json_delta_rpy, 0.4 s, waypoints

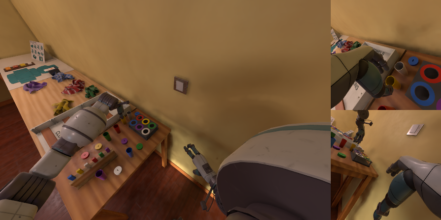R 279 -308 73, 57 -10 -82, 80 -14 58, 119, tips 21 -14 152, 30 130 154, 6 130 154. L 821 -58 117, 0 0 -100, -98 17 0, 50, tips 21 -23 153, 33 -93 155, 9 -93 154. Camera 135 -42 742, 61 -37 -70, -52 -85 0

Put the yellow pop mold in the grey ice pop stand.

{"right": {"position": {"x": 0.0, "y": 0.1, "z": -0.2}, "thumb": {"thumb_x": -0.1, "thumb_y": 0.1, "thumb_z": 0.0}, "index": {"index_x": 0.0, "index_y": -0.1, "index_z": 0.0}, "middle": {"middle_x": 0.0, "middle_y": -0.1, "middle_z": 0.0}}, "left": {"position": {"x": 0.9, "y": 0.4, "z": -35.3}, "grip": 0.35, "thumb": {"thumb_x": 0.0, "thumb_y": -6.2, "thumb_z": -1.0}, "index": {"index_x": 0.0, "index_y": 4.3, "index_z": -1.0}, "middle": {"middle_x": 0.0, "middle_y": 3.1, "middle_z": -1.0}}}
